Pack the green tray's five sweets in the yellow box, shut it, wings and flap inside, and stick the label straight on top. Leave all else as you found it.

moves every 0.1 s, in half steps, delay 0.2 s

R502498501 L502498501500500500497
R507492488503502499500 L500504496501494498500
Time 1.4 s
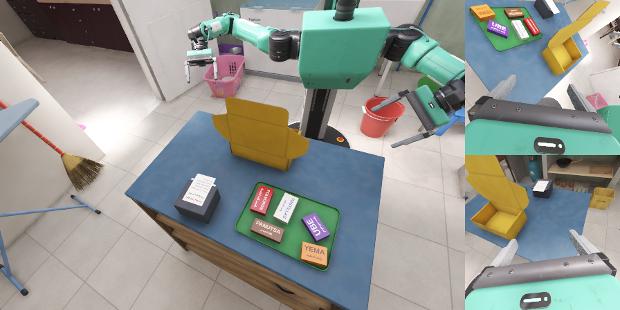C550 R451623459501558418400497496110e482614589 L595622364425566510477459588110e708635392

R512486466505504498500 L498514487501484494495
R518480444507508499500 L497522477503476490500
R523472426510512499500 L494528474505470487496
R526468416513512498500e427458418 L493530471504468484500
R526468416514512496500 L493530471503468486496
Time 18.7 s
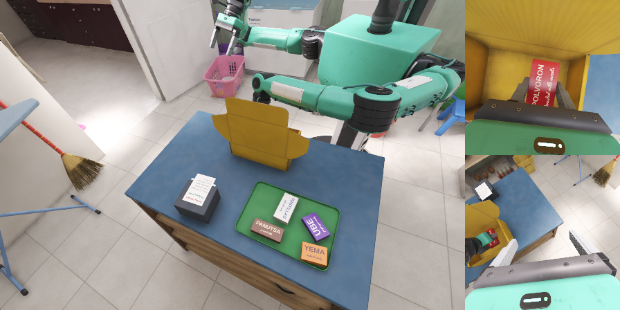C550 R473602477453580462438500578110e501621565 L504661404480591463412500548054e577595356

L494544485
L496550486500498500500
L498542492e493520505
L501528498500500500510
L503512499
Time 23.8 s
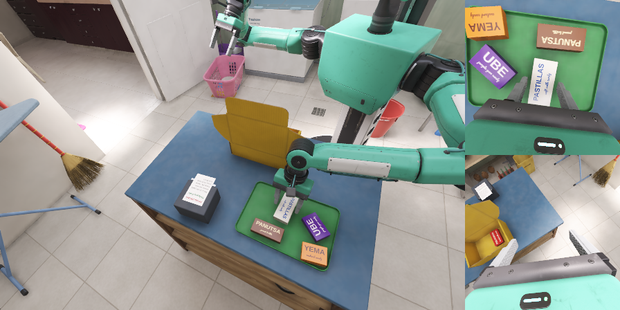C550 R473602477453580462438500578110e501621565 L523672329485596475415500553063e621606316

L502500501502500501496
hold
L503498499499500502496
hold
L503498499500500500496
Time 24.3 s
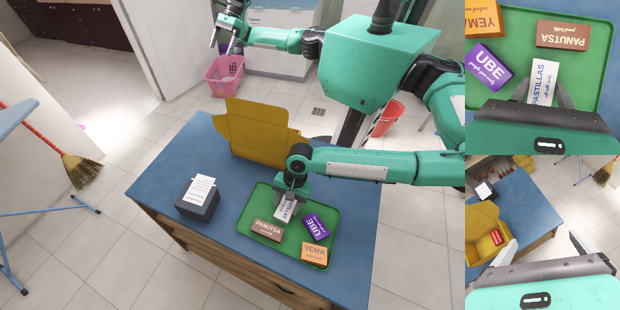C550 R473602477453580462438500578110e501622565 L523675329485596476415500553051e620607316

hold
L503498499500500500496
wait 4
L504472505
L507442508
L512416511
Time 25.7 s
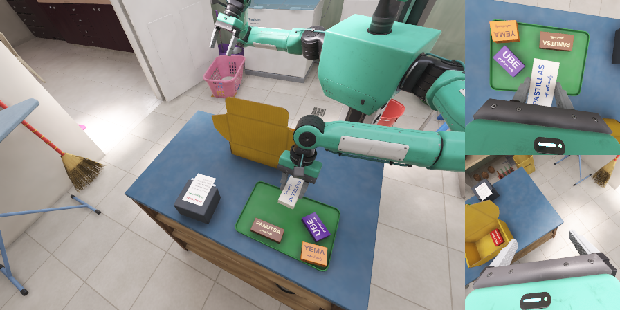C550 R473602477453580462438500578110e501622565 L527650333484596475415500553049e624597316

L572428536501498498500e543466497
L577438539e545470498
L577446546e544472499
L576452557500498500500
L572464568
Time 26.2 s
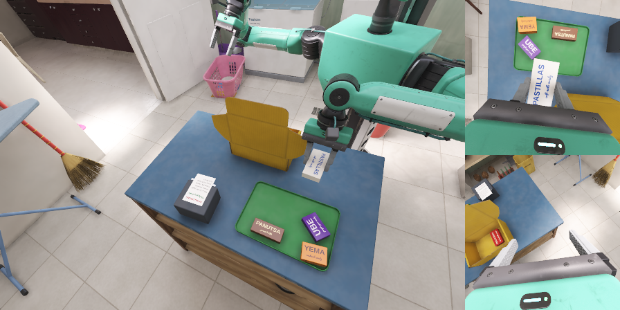C550 R473602477453580462438500578110e501621565 L545630342485596475414500552049e636586316

L563478579
L544496589501498498500
L520512594
L487526592501498498500e428478526
L457536584e410482534
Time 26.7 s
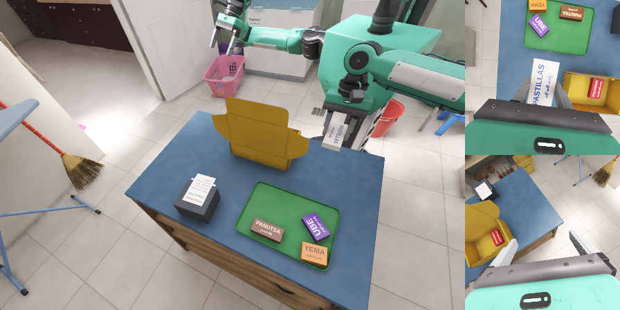C550 R473602477453580462438500578110e501622565 L561623361485595474414500550049e641580317

L439540571502498501500
L431542562
L427544556
L424544554500498500500
L424544554
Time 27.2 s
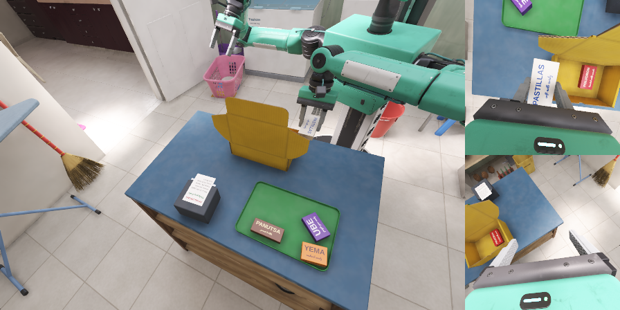C550 R473602477453580463438500578110e501622565 L547634384486596475413500549049e618577326

L428548551501498503500
L436562540
L448574528
L465574513
L483564502
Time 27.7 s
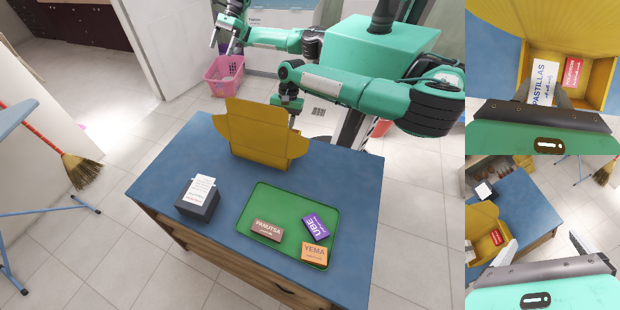C550 R473602477453580463438500578110e500621564 L527650397487596474412500547049e595584339

L495536497
L501510498
hold
hold
L500514496
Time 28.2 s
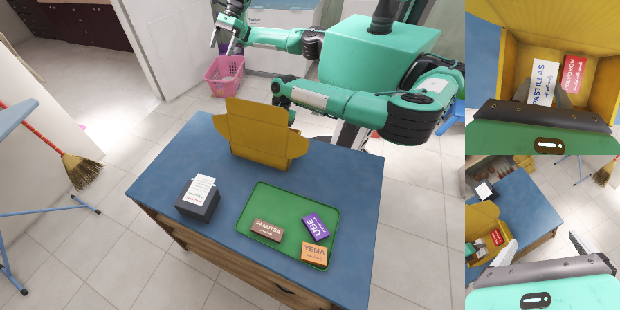C550 R473602477453580462438500578110e500621564 L523661398486596474412500547049e589591341

L498530492e496512500
L496544491
L496548491500498500500
L498540495
L501528498500500500510
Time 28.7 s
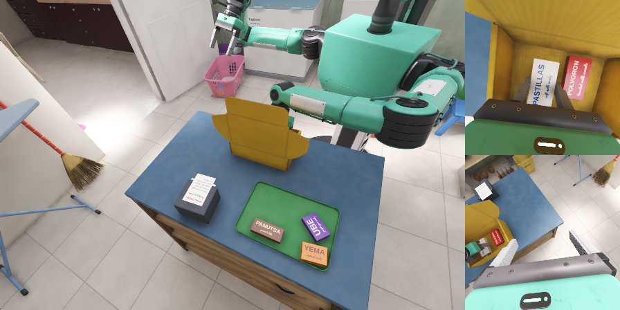C550 R473602477453580462438500578110e501621565 L522669397486596474412500547049e588594341

L503514499
hold
hold
hold
hold
L503472502500502500500
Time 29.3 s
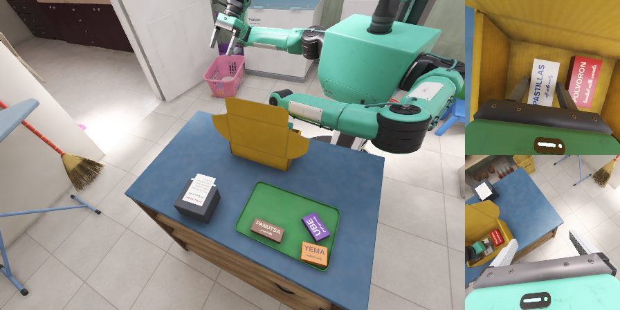C550 R473602477453580462438500578110e501621565 L522675396486596474412500547059e587598341

L508440507499504502500
L513416510499508502500
L522404506500512500500
L540408490501516503500
L559422473499522502497
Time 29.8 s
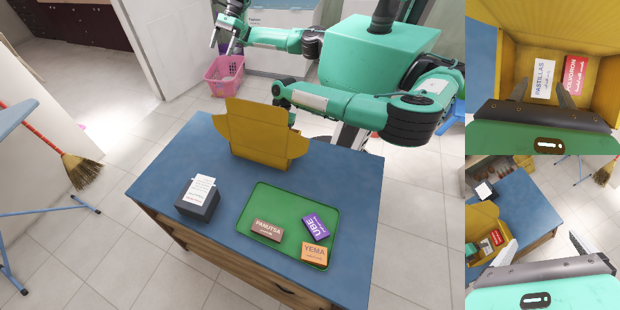C550 R473602477453580462438500578110e501621565 L523661398485595475414500551059e589592341

L574446459499526502500
L582468448499528502500e594488438
L587482443499530502500e604498437
L588488442499530502497e610510438
L588490442499530502500e617520442
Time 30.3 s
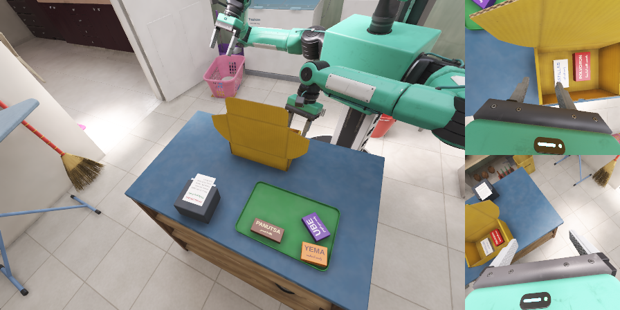C550 R473602477453580462437500578110e500622564 L539645389478595478426498568056e609583328

L584490440499530502500e627522450
L575490432499532502500
L559490423498534503500
L531492412498534503500
L501496409499534502497
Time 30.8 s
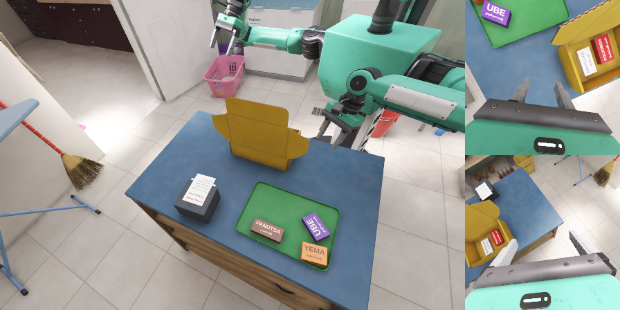C550 R473602477453580462437500578110e501621565 L563642370468594487453497588053e644588313

L470500410499532502500
L448504413498532503500e508520498
L434510422496532503500
L427516429498530503500
L422522435498530503500
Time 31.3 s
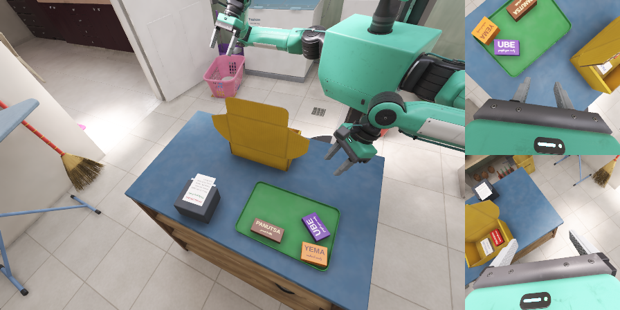C550 R473602477453580462438500578110e501621565 L557642345463593497483497599050e663599310

L419524441498532503500
L416524446498532503500e433520501
L416526446497530505500e431518505
L415526447497530505500e422520509
L415526447498530503500e417524513
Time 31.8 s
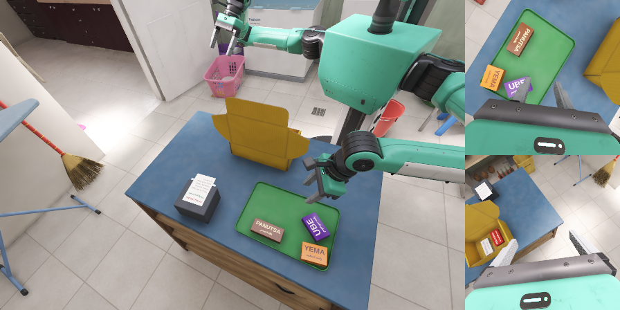C550 R473602477453580463438500578110e501621565 L537649329462592507510497599050e650604309

L415526447498530503500
L418528449498528503500
L434532463498524503500
L453534478498518503500
L477520492
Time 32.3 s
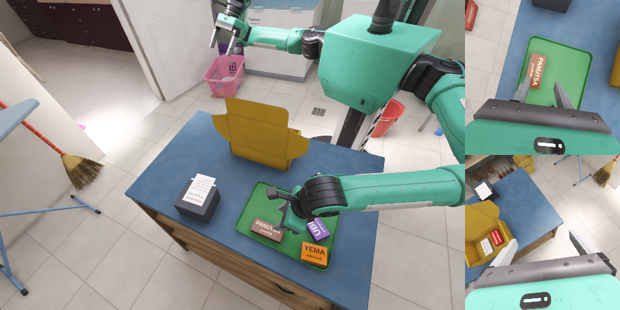C550 R473602477453580463438500578110e501621565 L512658312462591517540499592050e627611313

L495504502499502502500
hold
L502498501
L503502499500500500508
L508524498
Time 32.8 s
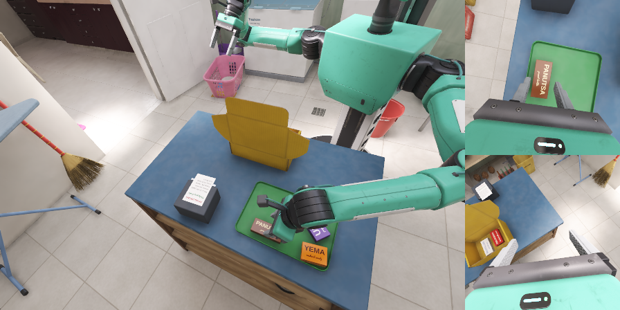C550 R473602477453580462438500578110e501621565 L507662310462591519545500589050e620614316

L515546497500500500497
L510556499
L502550501500500500496
L498530503
L501510503500500500496
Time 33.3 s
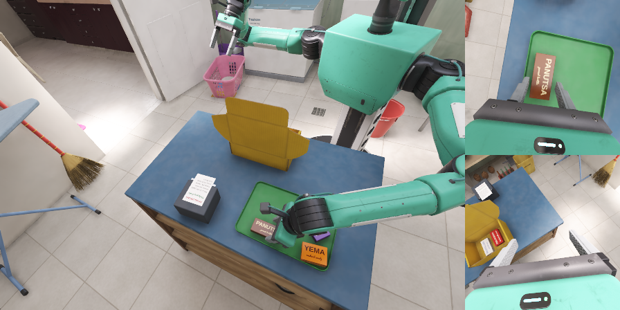C550 R473602477453580462438500578110e501621565 L509672310463591519546500589051e622619315

hold
L503496499502500501496
hold
L502498501500500500496
L503492502
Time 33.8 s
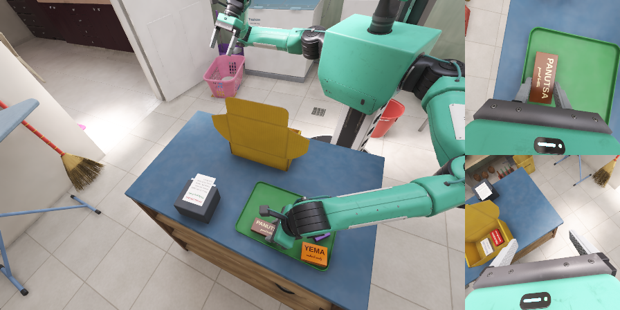C550 R473602477453580462438500578110e501621565 L508675310463591520546500589045e621621315

L512466500499496502500
L525436500499492502500
L544418511500486500500
L561418523500482500500e561452481
L574432535500478500500
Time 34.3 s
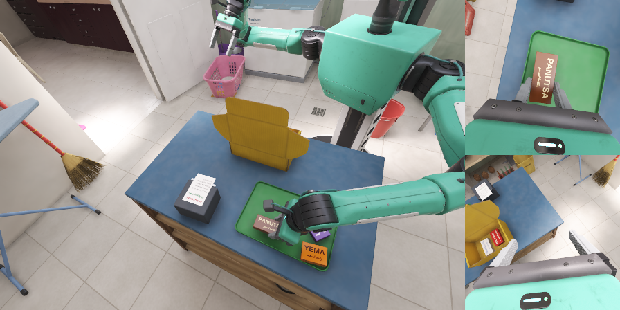C550 R473602477453580462438500578110e501621565 L512666311461591517541500591044e625617314

L585448545503474499500
L590460548503472499500
L591464551500472500500
L588466556500472500500
L585468561501470498500e566476501
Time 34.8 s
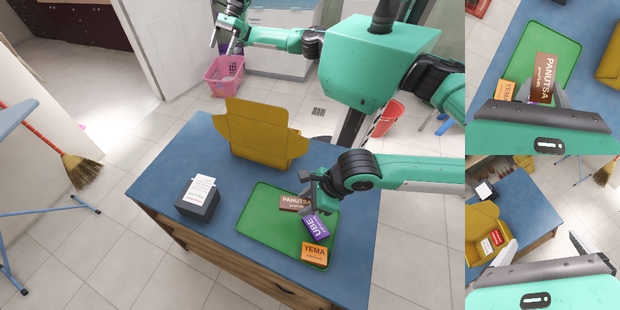C550 R473602477453580462438500578110e501621565 L531651320458590509521500598044e647607309

L582474567501470498500
L577480575501470498500
L569486582503470499500
L563492588502472501500
L556496591500472500500e493472505
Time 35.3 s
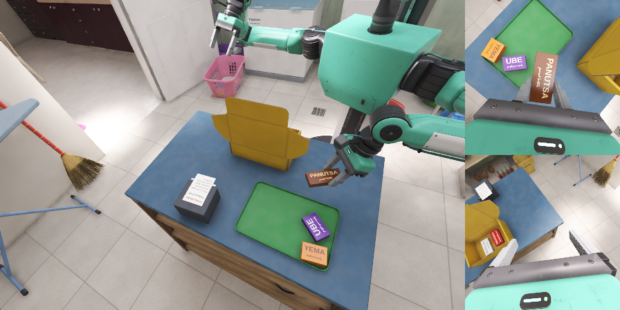C550 R473602477453580462438500578110e501621565 L554643337458590496493501600044e665602309

L552498596501470498500
L543500600501468498500
L526504600501468498500
L497506595500466500500
L466506584500464500500e354450535
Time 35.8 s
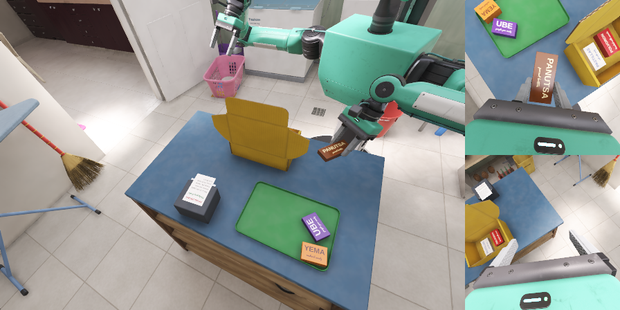C550 R473602477453580463438500578110e501621565 L569642366461590483461500592044e660594310

L436508569503466499500e354458547
L417508554502468501500
L408508545502470501500
L406508541500472500500
L405510538499472502500
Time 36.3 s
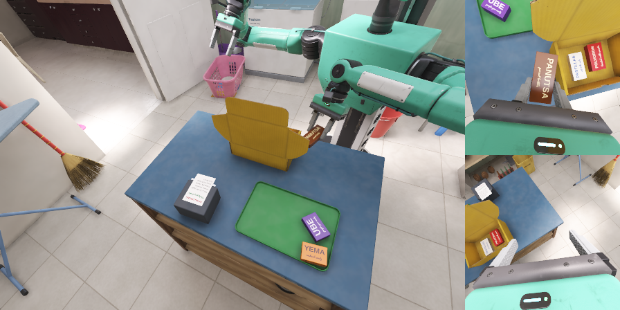C550 R473602477453580463438500578110e501621565 L554644386469591472434500575044e623583321

L406514537501472503500
L412530531501474503500e417516561
L423550523499474502500e426528555
L448562510501480503500e448536535
L476562498501488503500
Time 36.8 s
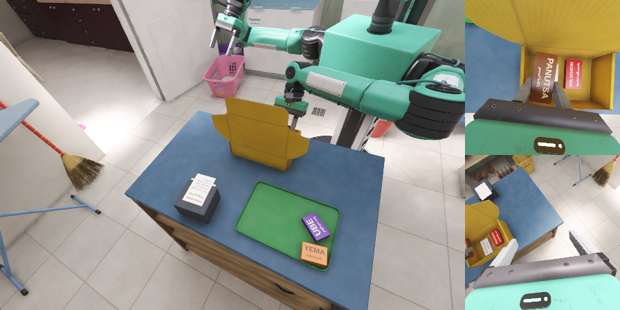C550 R473602477453580463438500578110e500622564 L528651396478591464416501554044e595584338

L494536494
L500510496500498500500
L503498499
hold
hold
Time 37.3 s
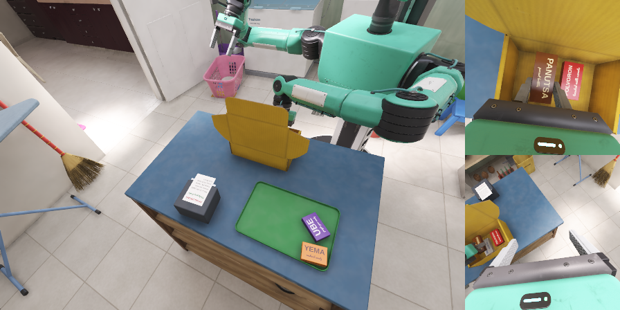C550 R473602477453580462438500578110e500622564 L522661396480591463412500547044e587591344

hold
L500516496
L495534493
L497536494
L499530497500500500510
L502516501
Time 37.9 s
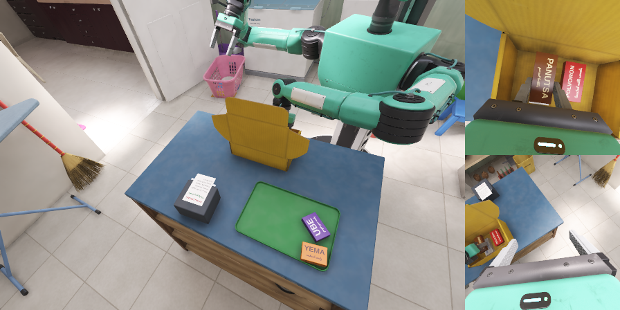C550 R473602477453580462438500578110e500622564 L521665395480591462412500547044e587593343

L502504501
hold
hold
hold
L505470503
L510438506500498500500
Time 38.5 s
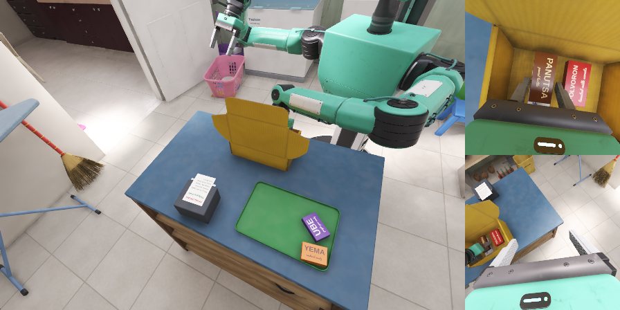C550 R473602477453580462438500578110e500622564 L521670395480591462412500547054e586596344

L521416503500494500500
L531404497500490500504
L548406481500488500500
L564418467500484500503
L577434456500482500500e564458465
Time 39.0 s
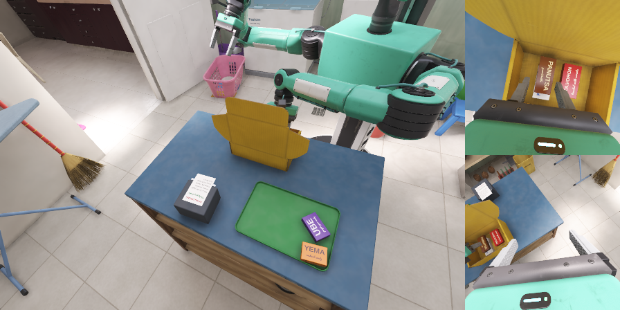C550 R473602477453580462438500578110e500622564 L524656396482591462410500544054e590587343

L583444450500482500503
L585450447500482500500e580456464
L586454445500480500504e589446472
L583454441500478500500e590460470
L577454433501478498500e592472471
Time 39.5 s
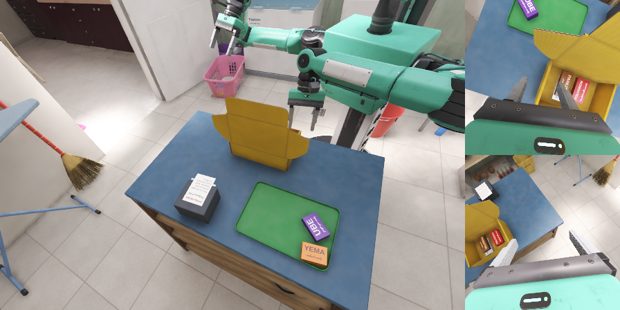C550 R473602477453580462437500578110e500621565 L545635384488591459404500528064e609575333

L553460418501476498500e585484475
L528470406500476500500e573484484
L495488403498478499500e545486493
L469504404498478499503e510504494
L460524408500480500500e491524488
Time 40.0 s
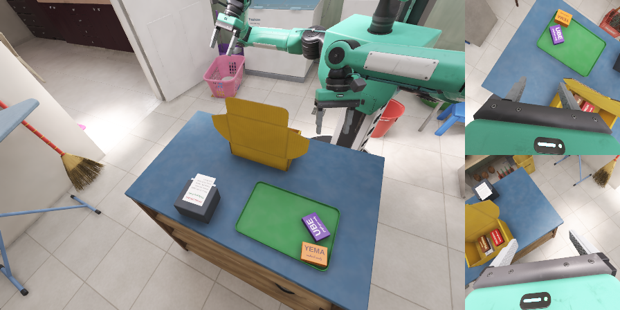C550 R473602477453580462437500578110e501621565 L561624363497591458400499507068e633567326

L461542409500480500500e483534486
L469558416500480500500e478538486
L471570424499482502500
L474576428497482501500
L475580431497482501500
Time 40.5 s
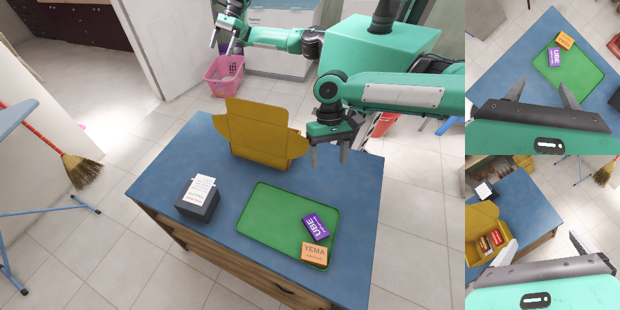C550 R473602477453580462438500578110e501621565 L551632338506591459401501487071e633572322

L476580432499482502500
L477578434500482500500
L484572447500486500500
L491560463499490502500
L498534483
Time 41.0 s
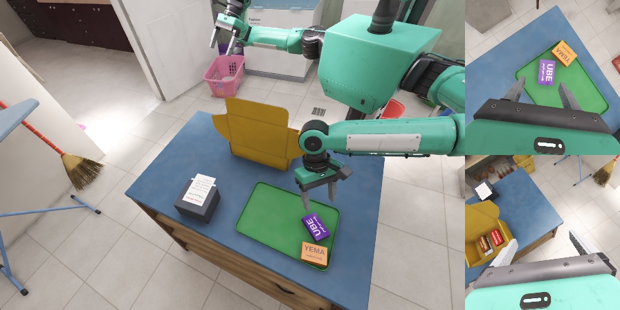C550 R473602477453580462438500578110e501621565 L544653318514591460405501469071e626585319

hold
hold
hold
hold
hold
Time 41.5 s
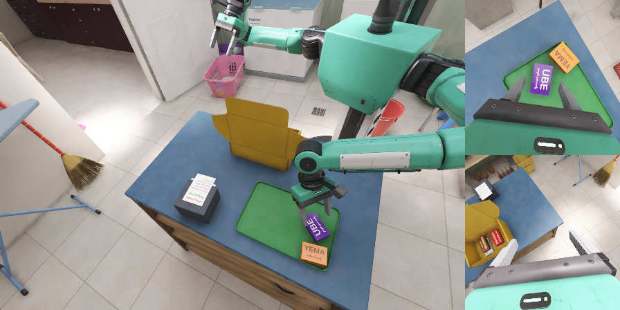C550 R473602477453580462438500578110e501621565 L543662314515591460406500465071e624589318

L504526493500500500496
L506550490
L507556488500498500496
L506546490
L504528493500500500496
hold
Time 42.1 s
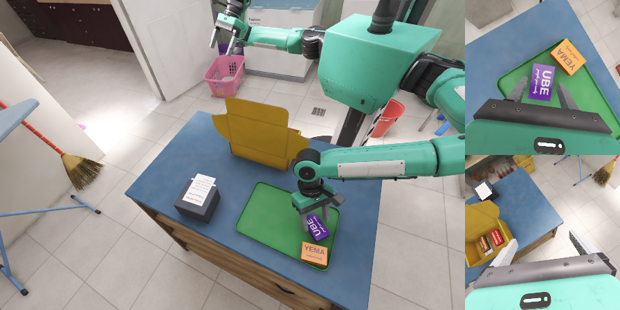C550 R473602477453580462438500578110e501621565 L543670312515591460407500464063e623594317

L502500501499500502496
hold
L503498499502500501496
L503498499
L503498499500500500496
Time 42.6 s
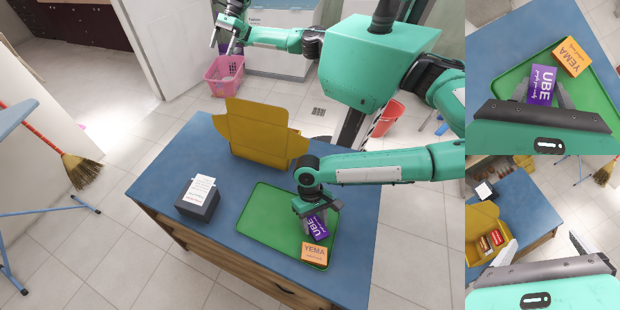C550 R473602477453580462438500578110e501621565 L543674311515590460407500464055e623596317

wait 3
L502498501500500500496
hold
L503490504500502500500
L501462510
L502432517500504500500
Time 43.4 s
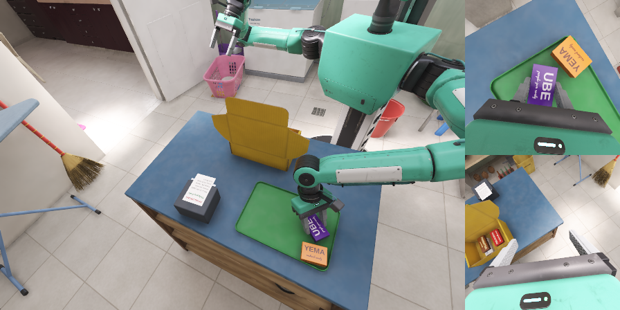C550 R473602477453580462438500578110e501621565 L543674311515591461407500464049e623596317

L506412531500508500500
L510408543500510500500
L516410553500512500500
L521416560500512500500
L524418564500514500500
